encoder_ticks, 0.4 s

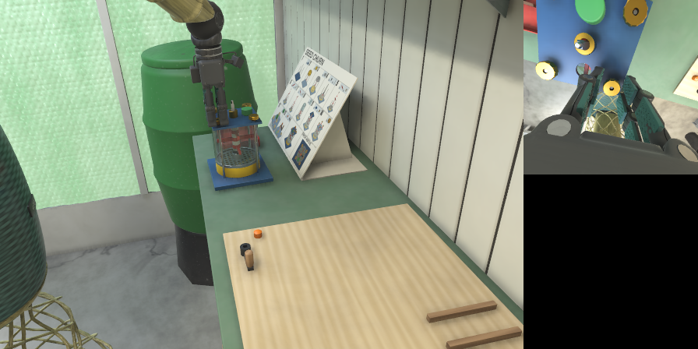R joints 152 -1 37 102 -19 -56 52, 648 92 193, 1 0 -100, -13 -99 0, 32. Torso joints 527. Base. Camera 445 -900 555, 26 84 -47, 94 -33 -6
3779,2041,2467,3204,1827,1407,2640,32,527,0,0,2048

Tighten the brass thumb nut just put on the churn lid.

3694,2136,2586,3203,1656,1346,2190,32,526,0,0,2048
